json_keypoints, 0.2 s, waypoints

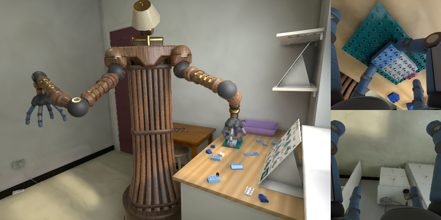R 230 -700 287, 0 0 -100, 98 17 0, 195, tips 0 -110 179, 109 0 179, 0 109 179, -109 0 179. L 145 636 29, 0 0 -100, 57 82 0, 64, tips 0 41 174, 116 0 177, 0 -43 175, -120 0 175. Base. Camera 1487 -11 566, -98 8 -20, 9 100 -4
{"right": {"points": [229.9, -700.4, 406.8, 123.8, -719.2, 286.8, 335.9, -681.8, 286.7], "thumb": [0.0, -109.6, 178.9], "index": [109.4, 0.0, 179.0], "middle": [0.0, 109.4, 179.0], "ring": [-109.4, 0.0, 179.0]}, "left": {"points": [144.3, 635.8, 149.2, 168.9, 670.2, 29.2, 120.7, 601.1, 29.2], "thumb": [0.0, 41.0, 173.9], "index": [115.9, 0.0, 176.9], "middle": [0.4, -42.9, 175.5], "ring": [-120.1, 0.0, 175.1]}, "base": [0.0, 0.0, 0.000]}

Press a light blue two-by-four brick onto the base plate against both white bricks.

{"right": {"points": [229.9, -700.7, 406.4, 123.8, -719.3, 286.4, 336.0, -681.9, 286.4]}, "left": {"points": [145.1, 638.0, 161.9, 172.2, 676.2, 42.0, 118.7, 599.5, 41.9], "thumb": [0.0, 46.0, 178.9], "index": [135.9, 0.0, 164.9], "middle": [0.4, -45.9, 179.5], "ring": [-137.1, 0.0, 165.1]}, "base": [0.1, -0.1, 0.000]}
